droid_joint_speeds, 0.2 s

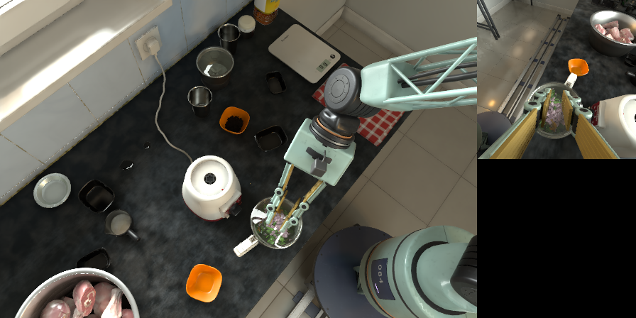R joints 40 13 132 50 54 44, 519 -142 188, 33 53 -78, 85 -53 0, 25. Torso joints 20. Base. Camera 654 7 966, -5 -36 -93, -100 3 4

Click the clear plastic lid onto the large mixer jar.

[0.00, 0.00, 0.00, 0.00, 0.00, 0.00, 0.94, 0.000, 0.000, 0.000, 0.00]
